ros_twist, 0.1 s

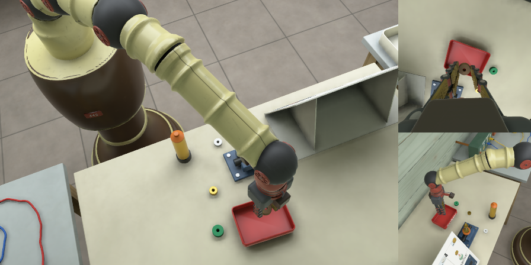R 679 496 117, 0 -1 -100, 47 -88 0, 31. Camera 932 381 995, -50 -2 -87, 16 98 -11

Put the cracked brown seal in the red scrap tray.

twist: {linear: {x: 0.012, y: -0.004, z: -0.134}, angular: {x: 0.04, y: 0.02, z: -0.17}}
gripper: {position: 0.027}
